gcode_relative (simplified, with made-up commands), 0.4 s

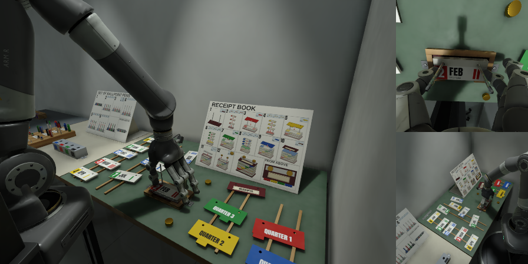R 276 -281 45, -1 0 -100, -47 -88 1, 94, tips 0 -61 176, 30 95 176, 0 57 178, -30 95 176. Base. Camera -286 -435 449, 93 7 -35, 7 -100 -3

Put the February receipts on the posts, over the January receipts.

G91 G1 X0.0 Y0.1 Z1.7 A0.0 B0.0 C0.0 S97.7
M100 (thumb) 0.0 -16.4 0.8
M100 (middle) 0.0 23.3 2.1
